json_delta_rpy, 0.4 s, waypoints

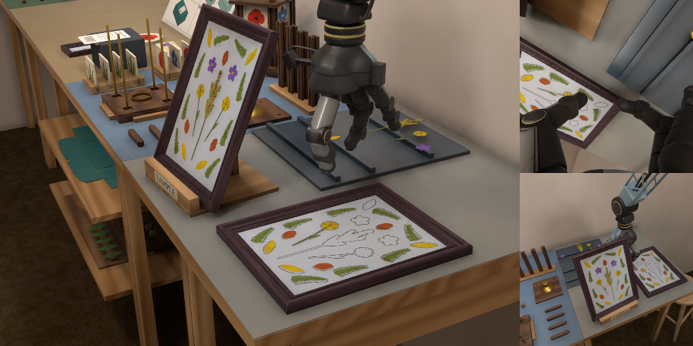R 729 -63 77, -3 -2 -100, 82 57 -3, 49, tips 0 -45 171, 30 125 156, 0 28 160, -30 125 156. Camera 252 -1013 560, 30 85 -44, 93 -36 -4

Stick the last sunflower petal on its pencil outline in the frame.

{"arm": {"position": {"x": 17.3, "y": 44.0, "z": -1.5}, "rotation": {"roll": 0.5, "pitch": -0.4, "yaw": 15.5}, "grip": 0.17, "thumb": {"thumb_x": 0.0, "thumb_y": 15.2, "thumb_z": -13.1}, "index": {"index_x": 0.0, "index_y": 0.7, "index_z": 0.0}, "middle": {"middle_x": 0.0, "middle_y": -9.6, "middle_z": -0.2}, "ring": {"ring_x": 0.0, "ring_y": -0.1, "ring_z": -0.1}}}
